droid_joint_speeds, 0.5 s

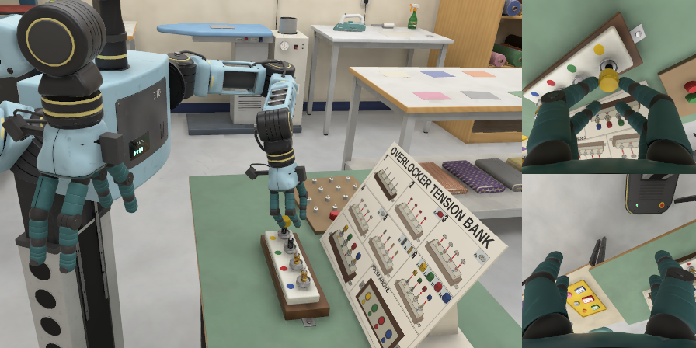R joints 47 128 -18 123 -49 102 106, 260 -398 348, 0 0 -100, 0 100 0, 112, tips 19 -66 131, 19 66 131, -19 66 131, -19 -66 131. L joints 84 47 -92 127 -112 83 165, 412 112 103, 26 -3 -97, 12 99 0, 23, tips 18 19 131, 19 -20 132, -19 -18 131, -19 17 131. Torso joints 730. Base. Camera 578 -807 660, -23 87 -44, 96 28 5

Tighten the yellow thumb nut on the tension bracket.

[0.00, 0.00, 0.00, 0.00, 0.00, 0.00, 0.00, 0.00, 0.000, 0.000, 0.000, 0.000, 0.000, 0.000, 0.000, 0.000, 0.000, 0.000, 0.000, 0.000, 0.05, 0.12, -0.04, 0.02, 0.14, -0.26, -0.95, 0.96, 0.000, -0.027, -0.010, 0.000, 0.035, -0.016, 0.000, 0.035, -0.016, 0.000, -0.035, -0.016, -0.001, 0.000, 0.000, 0.000]
